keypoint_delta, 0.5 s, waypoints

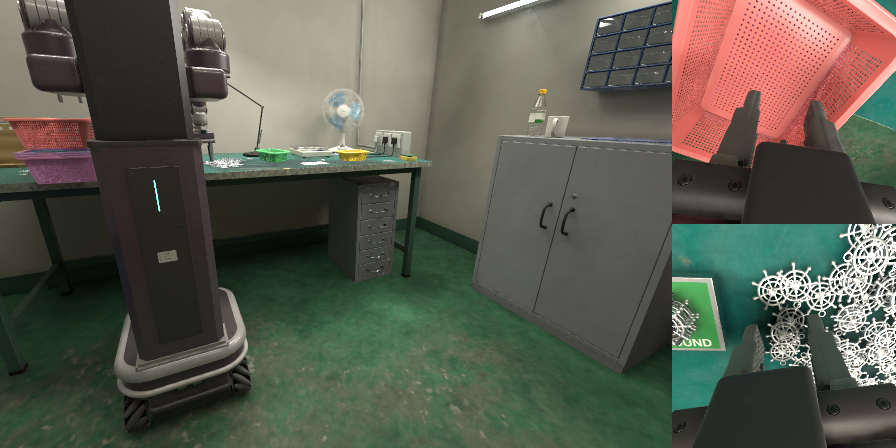R -616 189 1476, 4 100 -2, 78 -2 63, 42. L -920 -51 1142, 1 100 -1, 79 0 62, 42. Base. Camera 963, 1 32 95, 100 -2 0

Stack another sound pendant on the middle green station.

R499506501502500498502500498 L500500500 B500501501
